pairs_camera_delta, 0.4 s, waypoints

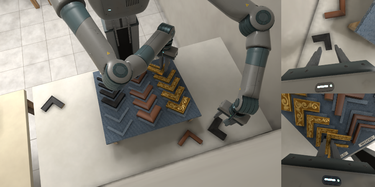R 134 -148 1098, 7 54 84, -87 -38 31, 18. L 429 139 1000, 1 36 93, -78 -58 24, 57. Base. Camera 1086, -2 -37 -93

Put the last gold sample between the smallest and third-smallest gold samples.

R: position x=+27 y=+0 z=+29 rotation rx=-0.5 ry=+0.5 rz=-0.6 grip=-18 | L: position x=+5 y=+18 z=+39 rotation rx=-0.1 ry=-0.1 rz=-1.1 | base forward=+0 left=+0 turn_left=+0.0
